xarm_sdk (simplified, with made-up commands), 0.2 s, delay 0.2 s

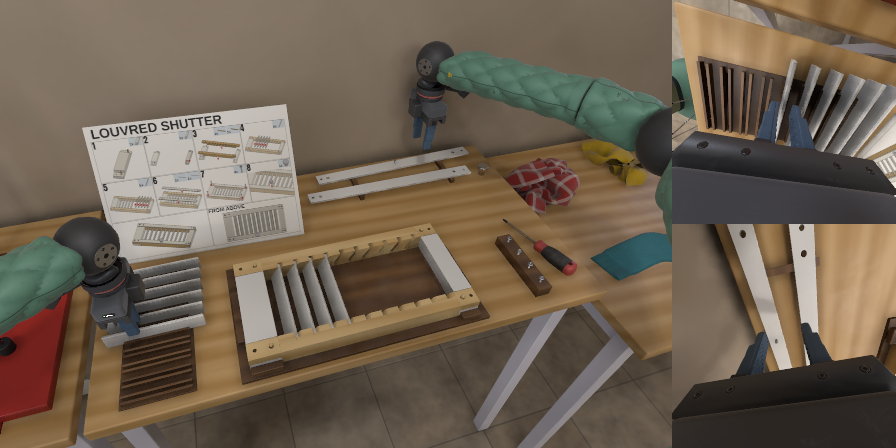R 997 -308 108, 0 0 -100, -100 -3 0, 47. L 659 422 57, 0 0 -100, 100 -1 0, 17. Base. Camera 139 193 736, 68 -21 -70, -29 -96 1
right.set_servo_cartesian([996.6, -307.5, 108.1, 179.7, 0.3, -88.3])
right.set_gripper_position(362)
left.set_servo_cartesian([658.8, 422.0, 57.2, -179.8, -0.1, 89.6])
left.set_gripper_position(131)
base.move(0.0, 0.0, 0.0)

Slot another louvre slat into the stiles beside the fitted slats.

right.set_servo_cartesian([996.7, -307.4, 107.9, 179.7, 0.4, -88.3])
left.set_servo_cartesian([658.3, 421.7, 36.5, -180.2, 0.0, 89.6])
base.move(0.1, 0.0, 0.0)
